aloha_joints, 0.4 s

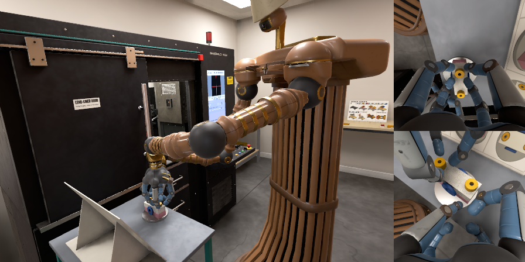R joints 53 16 -57 97 55 -85 73, 667 -111 887, 22 68 -70, 52 -69 -50, 15, tips 0 0 179, 35 0 132, 0 34 132, -34 0 132. L joints 21 78 -104 92 77 -77 -30, 654 -13 946, 0 0 -100, 24 97 0, 38, tips 0 29 179, 29 0 179, 0 -29 179, -28 0 179. Torso joints 459. Base. Camera 665 937 1492, -22 -95 -22, -97 23 -5
[0.371, 1.358, -1.812, 1.611, 1.340, -1.342, -0.518, 0.20, 0.000, 0.029, 0.179, 0.029, 0.000, 0.179, 0.000, -0.029, 0.179, -0.028, 0.000, 0.179, 0.930, 0.279, -0.990, 1.699, 0.953, -1.477, 1.273, 0.08, 0.000, 0.000, 0.179, 0.035, 0.000, 0.132, 0.000, 0.034, 0.132, -0.034, 0.000, 0.132, 0.459, 0.000, 0.000, 0.000]

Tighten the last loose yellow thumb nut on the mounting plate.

[0.381, 1.308, -1.761, 1.608, 1.294, -1.396, 0.250, 0.20, 0.000, 0.028, 0.179, 0.028, 0.000, 0.179, 0.000, -0.029, 0.179, -0.029, 0.000, 0.179, 0.927, 0.279, -0.993, 1.691, 0.946, -1.473, 1.271, 0.06, 0.000, 0.002, 0.178, 0.035, 0.000, 0.132, 0.000, 0.034, 0.132, -0.034, 0.000, 0.133, 0.460, 0.000, 0.000, 0.000]
